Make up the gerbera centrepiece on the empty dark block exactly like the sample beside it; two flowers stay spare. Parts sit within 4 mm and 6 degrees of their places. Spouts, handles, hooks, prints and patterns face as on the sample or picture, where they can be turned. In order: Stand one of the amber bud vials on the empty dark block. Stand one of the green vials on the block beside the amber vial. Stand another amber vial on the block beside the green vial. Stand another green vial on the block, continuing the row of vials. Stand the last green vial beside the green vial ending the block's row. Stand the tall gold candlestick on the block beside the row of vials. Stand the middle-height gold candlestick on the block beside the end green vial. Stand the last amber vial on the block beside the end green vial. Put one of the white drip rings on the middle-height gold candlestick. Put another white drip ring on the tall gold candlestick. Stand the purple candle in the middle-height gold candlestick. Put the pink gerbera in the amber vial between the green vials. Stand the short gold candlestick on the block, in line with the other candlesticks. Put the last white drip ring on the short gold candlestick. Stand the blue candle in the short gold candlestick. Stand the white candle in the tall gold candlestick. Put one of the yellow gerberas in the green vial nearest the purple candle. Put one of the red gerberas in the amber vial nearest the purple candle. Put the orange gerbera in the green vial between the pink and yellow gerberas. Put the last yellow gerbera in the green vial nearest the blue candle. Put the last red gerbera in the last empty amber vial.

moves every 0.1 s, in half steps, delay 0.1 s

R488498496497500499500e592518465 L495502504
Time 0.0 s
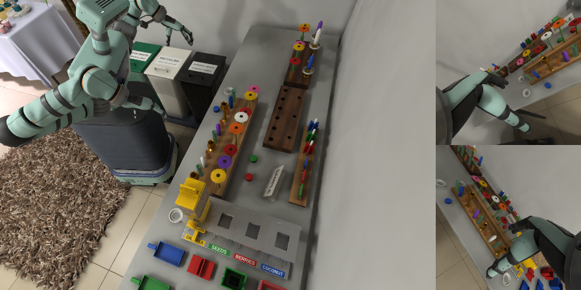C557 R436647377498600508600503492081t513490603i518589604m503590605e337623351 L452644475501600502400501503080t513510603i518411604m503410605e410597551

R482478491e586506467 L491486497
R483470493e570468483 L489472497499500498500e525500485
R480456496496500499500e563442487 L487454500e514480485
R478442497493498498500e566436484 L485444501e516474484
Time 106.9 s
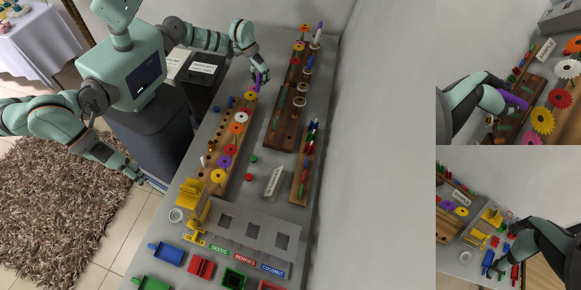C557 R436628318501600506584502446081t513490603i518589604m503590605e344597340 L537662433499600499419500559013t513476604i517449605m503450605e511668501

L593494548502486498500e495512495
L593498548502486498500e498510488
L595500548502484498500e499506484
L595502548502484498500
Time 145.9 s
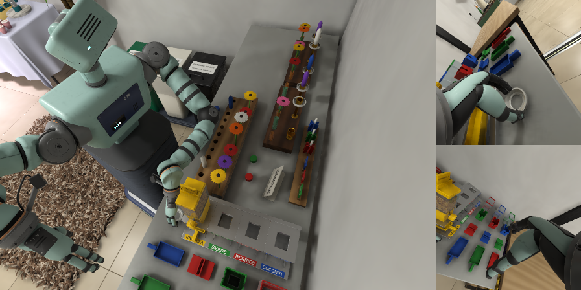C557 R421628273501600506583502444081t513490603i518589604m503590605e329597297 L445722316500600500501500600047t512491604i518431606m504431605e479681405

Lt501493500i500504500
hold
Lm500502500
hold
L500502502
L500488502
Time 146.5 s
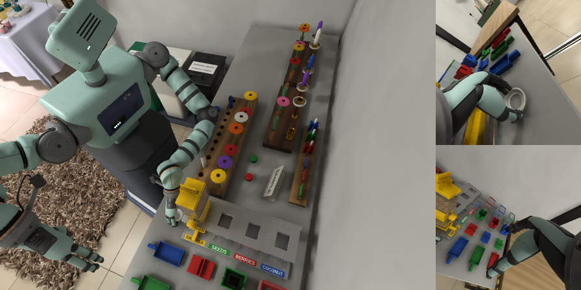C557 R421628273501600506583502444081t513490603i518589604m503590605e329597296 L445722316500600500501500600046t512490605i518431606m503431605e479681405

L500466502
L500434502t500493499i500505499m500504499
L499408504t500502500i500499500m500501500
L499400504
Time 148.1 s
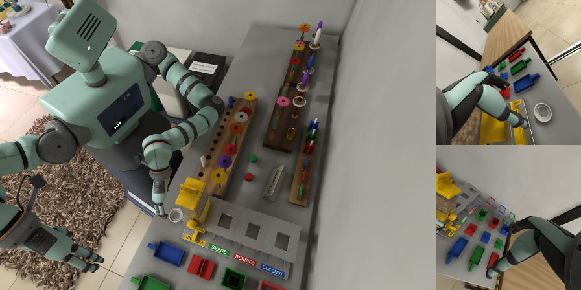C557 R421628273501600506583502444081t513490603i518589604m503590605e329597297 L445685316500600500501500600076t513505605i518416606m503417605e486662398

L498566502
L498582502
L499588504
L500580502498500500500
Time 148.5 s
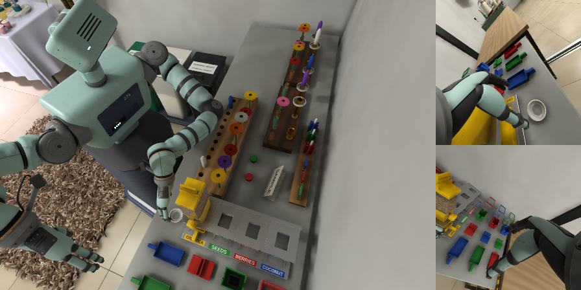C557 R421628273501600506583502444081t513490603i518589604m503590605e329597297 L445700316500600501501499600076t513505605i518416606m503417605e483672402

L498566502
L499548504
L498532502
L500516502
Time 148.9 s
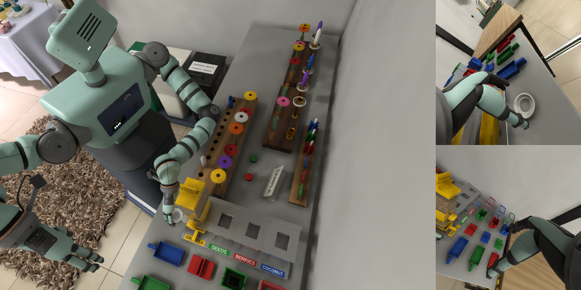C557 R421628273501600506583502444081t513490603i518589604m503590605e329597297 L445715316500600500501500600076t513505605i518416606m503417605e481679404

hold
hold
hold
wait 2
L501496506
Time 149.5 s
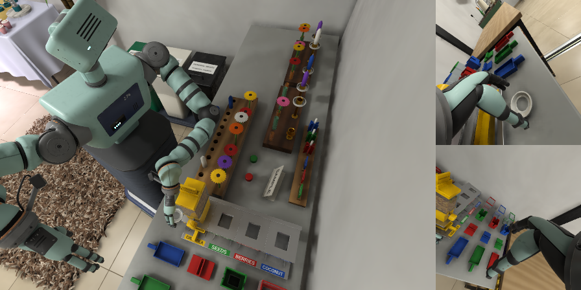C557 R421628273501600506583502444081t513490603i518589604m503590605e329597297 L445716316500600500501500600076t513505605i518416606m503417605e481679405

hold
hold
hold
L498506500t500495500i500505500m500505500
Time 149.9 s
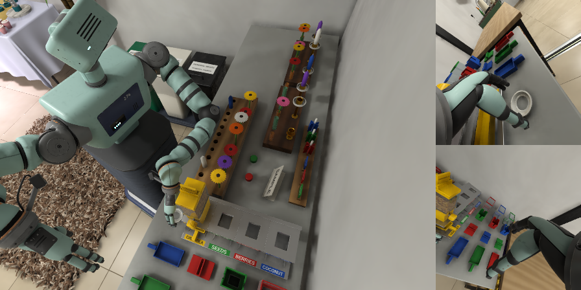C557 R421628273501600506583502444081t513490603i518589604m503590605e329597297 L445716317500600500501500600076t513505605i518416606m503417605e481679405

L496516501t500489500i500510500m500511500
L496520501t500489500i500510500m500512500
L498520500t500490500i500509500m500512500
L500518502t500496500i500508500m500505500
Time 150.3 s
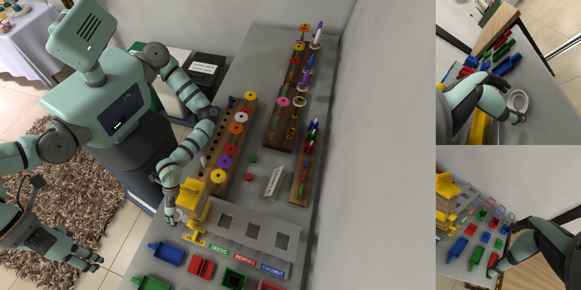C557 R421628273501600506583502444081t513490603i518589604m503590605e329597297 L445721316500600500501500600050t513493605i518429606m503431605e479681405

L501516504t500497500i500503500m500504500
L500510502t500497500i500503500m500501500
Lt500498500i500501500
Lt500492499i500504499m500504499
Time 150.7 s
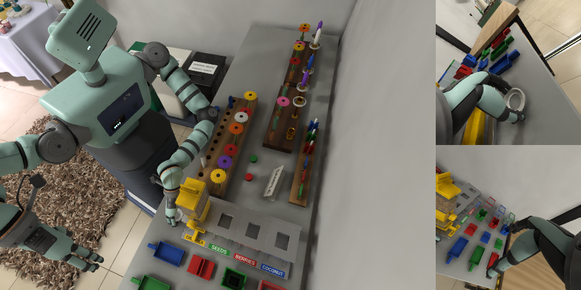C557 R421628273501600506583502444081t513490603i518589604m503590605e329597296 L445723316500600500501500600050t513493605i518431606m503431606e479682406

Lt500490499i500505499
Lt500489499i500505499m500505499
Lt500488499i500507499m500506499
L499496504t500487499
L499494504t500486499i499507500m501507499
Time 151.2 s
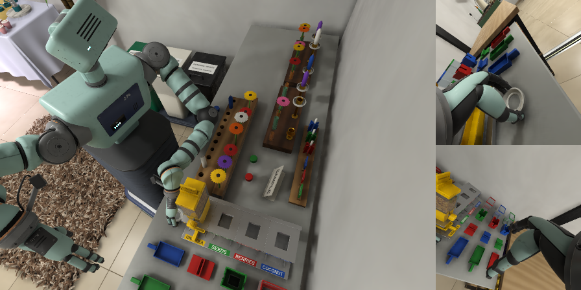C557 R421628273501600506583502444081t513490603i518589604m503590605e329597296 L445723316500600500501500600048t513492604i518432605m503431605e479682406

L500478502
L500458502
L498432502
L498412502
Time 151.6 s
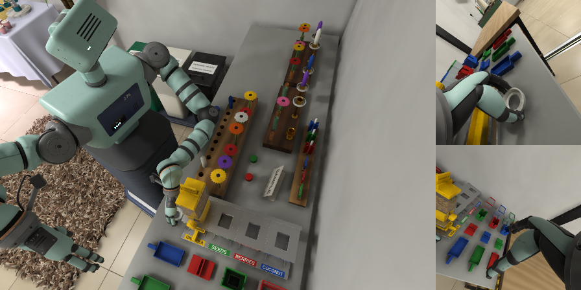C557 R421628273501600506583502444081t513490603i518589604m503590605e329597296 L445717316500600500501500600048t513492604i518432605m504431605e481679405

L498398502
L498392502
L498392502
L500392502
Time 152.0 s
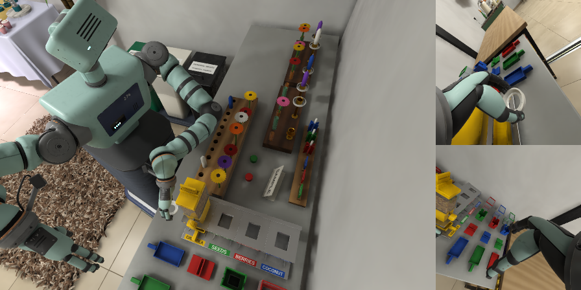C557 R421628273501600506583502444081t513490603i518589604m503590605e329597297 L445695316500600500501500600048t513492604i518432605m504431605e485667400

L500392502
L498394502
L498394502
L498392502
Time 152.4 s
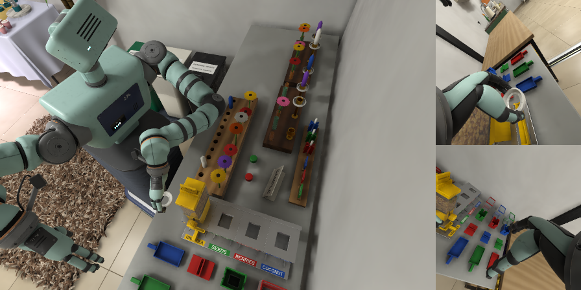C557 R421628273501600506583502444081t513490603i518589604m503590605e329597297 L445669316500600500501500600048t513492604i518432605m504431605e487650395

L501392504e497428484
L505394505500498500500e496430489
L513396506500494500500e497426494
L526398509500490500500e501426504
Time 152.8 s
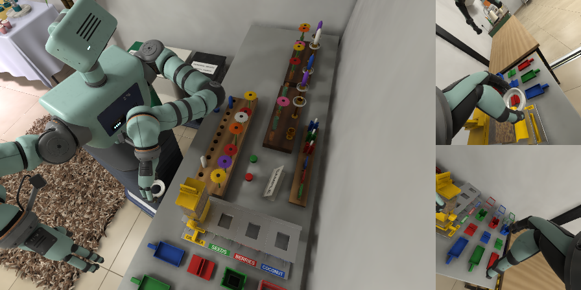C557 R421628273501600506583502444081t513490603i518589604m503590605e329597297 L445649316500600500500500600048t513492604i518432605m504431605e487634393

L546408516500482500500e507432515
L556424518500476500500
L539456513500484498500
L514484508t502486499m500506499
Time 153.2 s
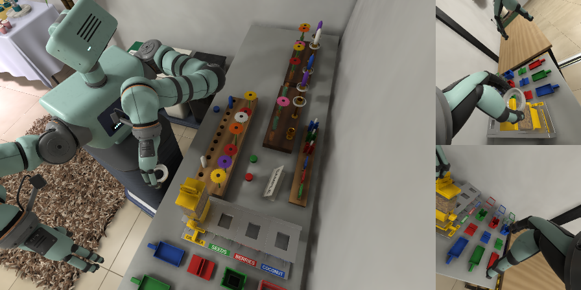C557 R421628273501600506583502444081t513490603i518589604m503590605e329597297 L455631319500600500486500599048t513492604i518432605m504431605e489621397

L501496504
hold
hold
hold
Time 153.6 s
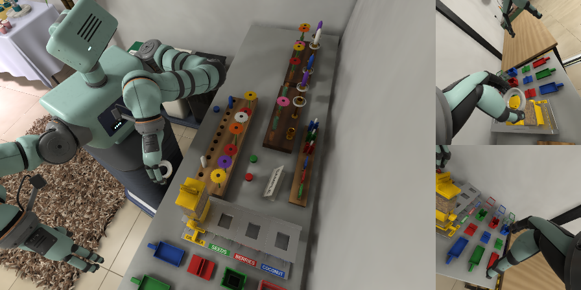C557 R421628273501600506583502444081t513490603i518589604m503590605e329597297 L456631319501600500485500599048t514492604i518432605m503431605e489621397

hold
L499498504
Lt499486499
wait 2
L537486516500484500500
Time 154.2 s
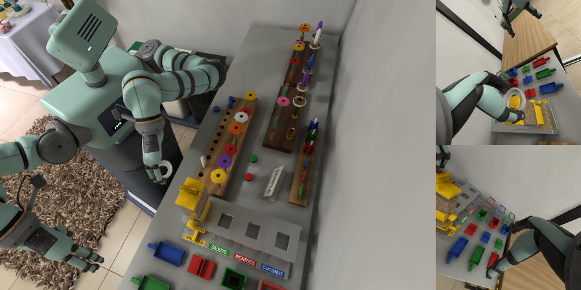C557 R421628273501600506583502444081t513490603i518589604m503590605e329597297 L456631319501600500485500599048t513492604i518432605m503431605e489621397

L576478527500470500500
L587484533498464500500
L588494535498462500500
L584504535500464500500e523502538
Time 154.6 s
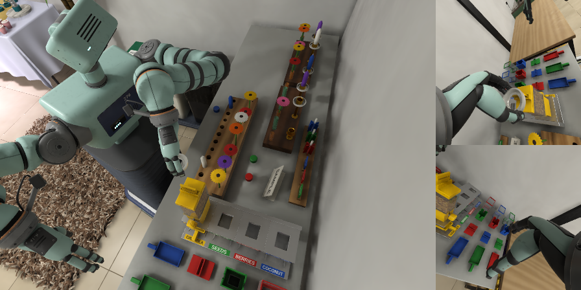C557 R421628273501600506583502444081t513490603i518589604m503590605e329597297 L474628325500600500461500592048t513492604i518432605m503431605e494618407

L582512536502464500500e523510538
L580518538500464500500
L579522540500464498500
L579526542500464498500
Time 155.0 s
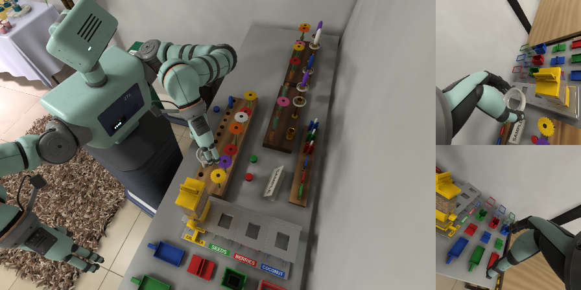C557 R421628272501600506583502444081t513490603i518589604m503590605e329597297 L490632332500600500440500580048t513492604i518432605m503431605e500619416

L577530545500464500500
L573534545500464500500
L571536546502462500500
L570538548502464500500e512522532
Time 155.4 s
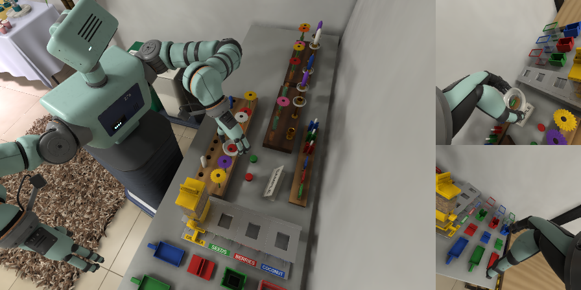C557 R421628273501600506583502444081t513490603i518589604m503590605e329597297 L507640341500600500420500560048t513492604i518432605m503431605e503622425

L572540550500464498500
L570540550500464498500
L567542553500464500500
L565544555500464500500
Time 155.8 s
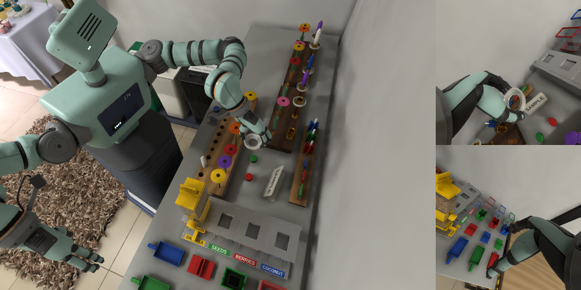C557 R421628273501600506583502444081t513490603i518589604m503590605e329597297 L523649351500600500407500536048t513492604i518432605m503431605e506626433

L563544556500464498500
L563544558500462498500
L562546560500462500500
L560546560500464500500
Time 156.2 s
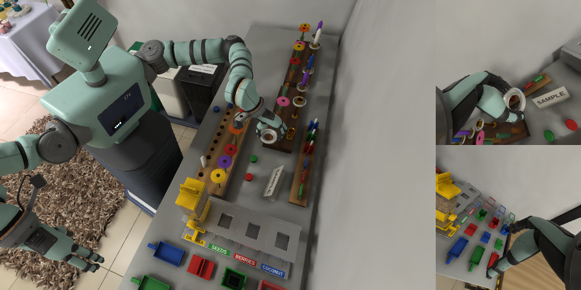C557 R421628273501600506583502444081t513490603i518589604m503590605e329597297 L537660364500600500400500508048t513492604i518432605m503431605e507630441

L558546563502464500500
L557548565502464500500
L555550565500464498500
L553554568500464498500
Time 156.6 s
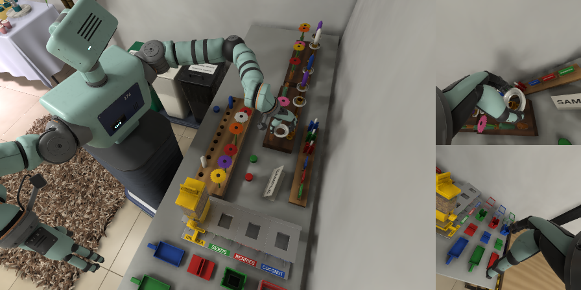C557 R421628273501600506583502444081t513490603i518589604m503590605e329597297 L550671377500600500402500481048t513492604i518432605m503431605e507634446

L551554568500464500500
L549558566500466500500
L544560565500468498500
L534558555500472498500
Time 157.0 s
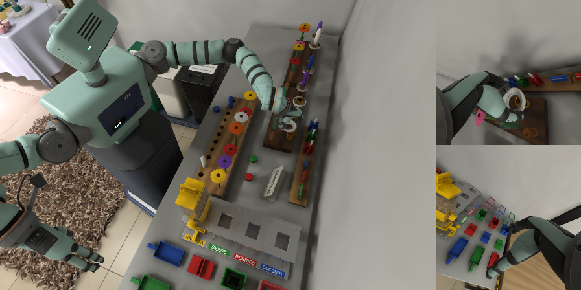C557 R421628273501600506583502444081t513490603i518589604m503590605e329597297 L562685392500600500410500455048t513492604i518432605m503431605e507640449

L526554542500480500500
L515544526500488500500
L504532513
L499516504
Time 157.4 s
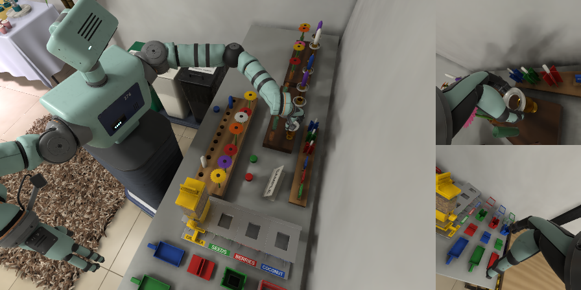C557 R421628273501600506583502444081t513490603i518589604m503590605e329597297 L567697399500600500417500444048t513492604i518432605m503431605e507645450

L498502500500500498500
L498496500
hold
hold
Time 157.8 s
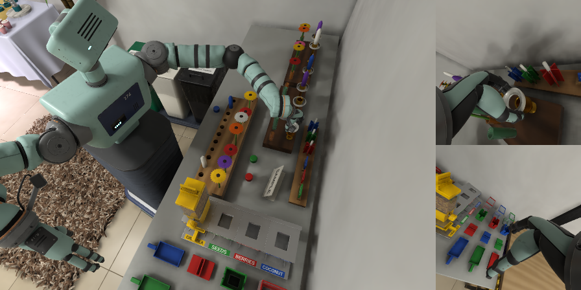C557 R421628273501600506583502444081t513490603i518589604m503590605e329597297 L567698399500600500417500444048t513492604i518432605m503431605e507645450

hold
L498496500
L496496499
hold
L498496500
hold
L498496502
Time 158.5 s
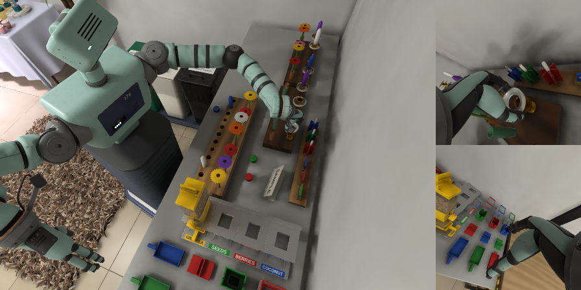C557 R421628273501600506583502444081t513490603i518589604m503590605e329597297 L567697399500600500417500444048t513492604i518432605m503431605e507645449

L500500502
L504508499500500498500
L504514497499500496500
L500516500
L498518502
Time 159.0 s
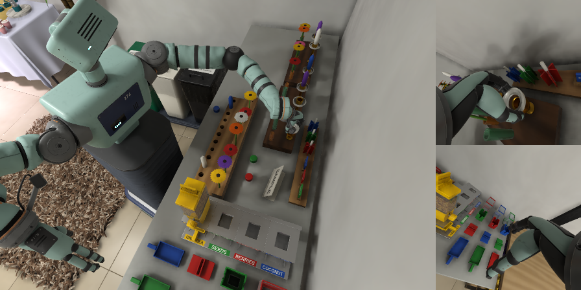C557 R421628273501600506583502444081t513490603i518589604m503590605e329597297 L568700398502600500417501444048t513492604i518432605m503431605e507647449

L498518502
L498518502
L498516500
L498508500
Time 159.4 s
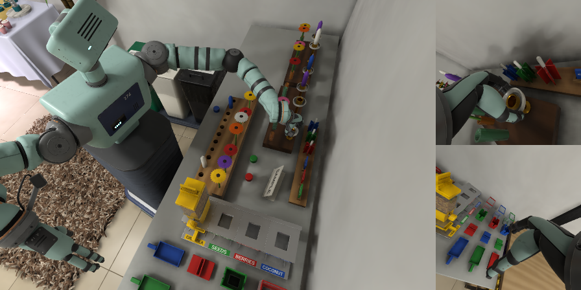C557 R421628273501600506583502444081t513490603i518589604m503590605e329597297 L568705399502600499417501444048t513492604i518432605m503431605e506649448

L498502502
hold
hold
hold
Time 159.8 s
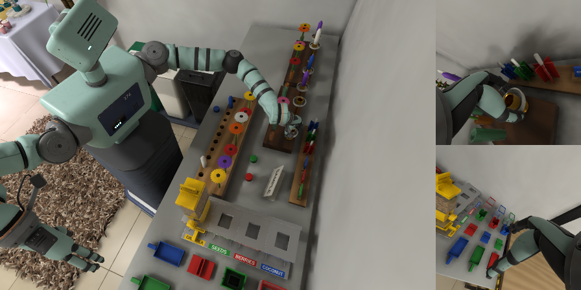C557 R421628273501600506583502444081t513490603i518589604m503590605e329597297 L568706398502600499417501444048t513492604i518432605m503431605e506649448

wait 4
Lt500493500i500504500m500503500
Lt500501500i500501500m500501500
L500496502i500499500m500499500
Lt500501500i500498500m500498500
Lt500501500i500497500m500497500
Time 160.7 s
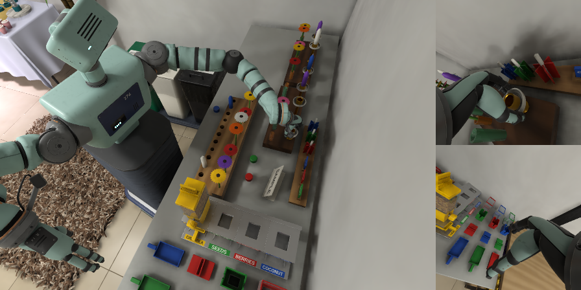C557 R421628273501600506583502444081t513490603i518589604m503590605e329597297 L568706399502600500417501444052t513495604i518430606m503430605e506649448

Lt500502500i500497500m500497500
Lt500508500i500491500m500491500
L496494503t500507500
L496484503t500504500
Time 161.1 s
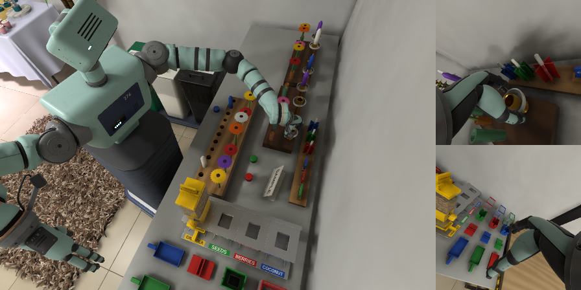C557 R421628273501600506583502444081t513490603i518589604m503590605e329597297 L568705399502600499417501444065t513501605i518422606m503422605e506649448

L498470502
L498454502
L496444501
L490440510
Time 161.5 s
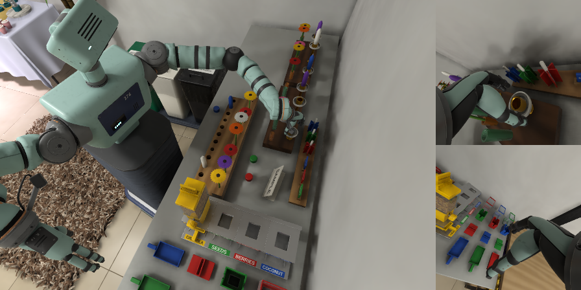C557 R421628273501600506583502444081t513490603i518589604m503590605e329597297 L567695399502600499417501444068t513501605i518421606m503420605e507645449

L482440515
L477454520
L477474520
L484500515
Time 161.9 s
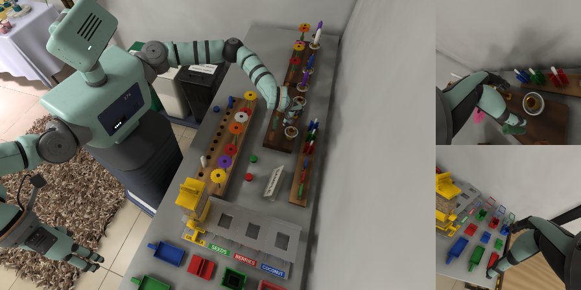C557 R421628273501600506583502444081t513490603i518589604m503590605e329597297 L563688403503600499417502444068t513501605i518421606m503420605e506640456

L492520510
L495518505
hold
hold
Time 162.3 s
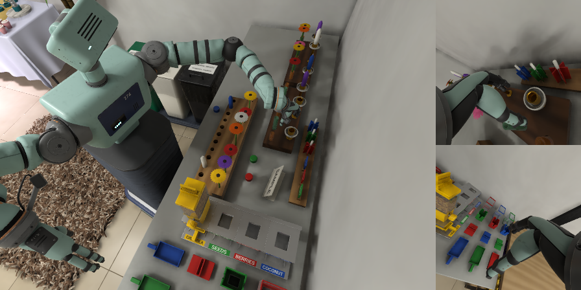C557 R421628273501600506583502444081t513490603i518589604m503590605e329597296 L562691403502600499417501444068t513501605i518421606m503420605e506642457

hold
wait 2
Le499530496
Le497556492
Le492568489
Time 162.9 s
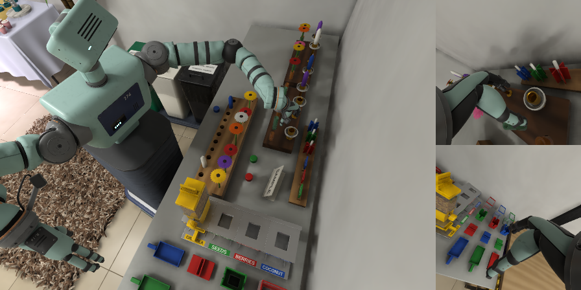C557 R421628273501600506583502444081t513490603i518589604m503590605e329597297 L562691403502600499417501444068t513501605i518421606m503420605e506647457

L498498502e489570484
Le486572478
L498498500e485570472
Le481568465
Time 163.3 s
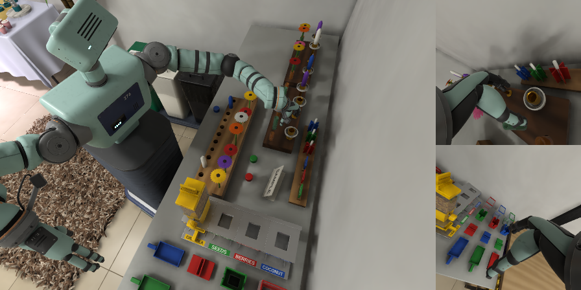C557 R421628273501600506583502444081t513490603i518589604m503590605e329597297 L563691403502600499417501444068t513501605i518421606m503420605e503662453

Le478564459
Le476554458
hold
hold
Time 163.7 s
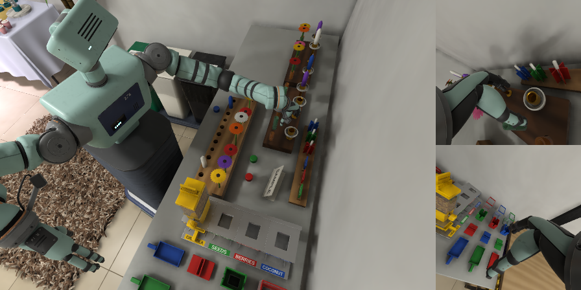C557 R421628273501600506583502444081t513490603i518589604m503590605e329597297 L563691403501600499417501444068t513501605i518421606m503420605e499673446

L498498502
hold
hold
L488478510500506500500t500495500i500504500m500505500
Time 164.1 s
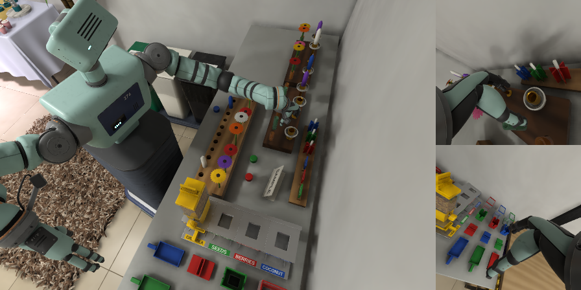C557 R421628273501600506583502444081t513490603i518589604m503590605e329597297 L563691403502600499417501444068t513501605i518421606m503420605e499673446

L473458521500516500500t500490500i500510500m500510500
L457456534500526500500t500488500i500511500m500512500
L445460545500532500500t500498500i500500499m500501500
L440464550500536502500t500494500i500502500m500502500e486504578
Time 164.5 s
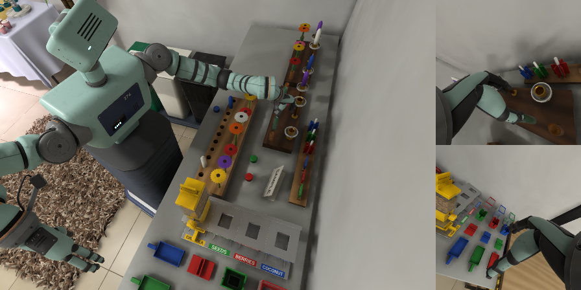C557 R421628273501600506583502444081t513490603i518589604m503590605e329597297 L553682411502600499407502462050t513492605i518428605m503429605e496676455

L440470548502538502500t500497500i500504500m500503500e489480598
L440474548502538502500i500505500e485464606
L438476550501538504500t500498500i500502500m500502500e476462604
L438476548501538504500t500492499i500504499m500503499e467478587
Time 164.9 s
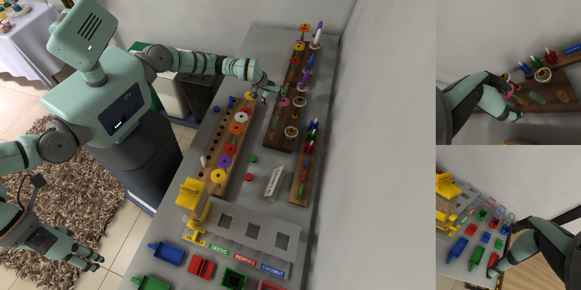C557 R421628273501600506583502444081t513490603i518589604m503590605e329597296 L540677422502600499401502490042t513488605i518433605m503433605e492671478

L438478548500540502500t500499500i500501500m500501500e460500568
L438480548500540502500t500501500e456514557
L440484548500538502500e452520549
L440486548500538502500e449524542
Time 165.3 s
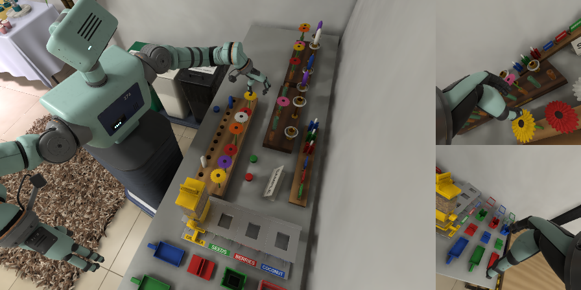C557 R421628273501600506583502444081t513490603i518589604m503590605e329597296 L527673432502600499402502519041t513487605i518434605m503434605e482673491

L438490550502538502500e447530534
L438498548502538502500e444538527
L440508548501538504500e438544519
L440522548501538504500e431554511
